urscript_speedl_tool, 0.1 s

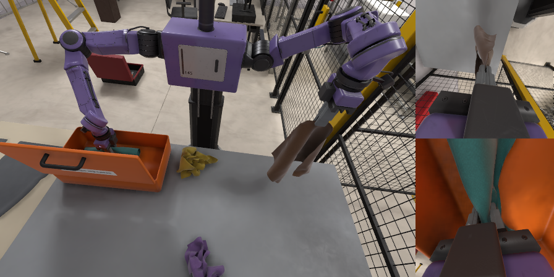R -424 780 523, 0 100 0, -8 0 -100, 26. L 340 378 377, 0 100 1, 15 -1 99, 2. Base. Camera 1657, 4 78 62, 100 -4 0

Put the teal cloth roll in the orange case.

speedl(in_tool([0.000, 0.000, 0.000, 0.00, 0.00, 0.00]), a=5) # right
rq_move(201) # right
speedl(in_tool([0.000, 0.000, 0.000, 0.00, 0.00, 0.00]), a=5) # left
rq_move(255) # left
set_base([0.000, 0.000, 0.00])
